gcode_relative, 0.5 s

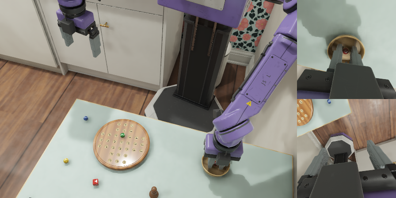R 535 -213 220, 0 0 -100, 0 -100 0, 94. L 599 281 23, 0 0 -100, 36 -93 0, 22. Camera 1007 275 778, -55 -30 -78, -48 88 0

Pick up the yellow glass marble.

T1 G91 G1 X80.3 Y27.2 Z-47.6 A0.3 B-12.2 C1.6 S30.4
T2 G91 G1 X0.4 Y-42.1 Z38.9 A-9.0 B-4.1 C-13.1 S29.7
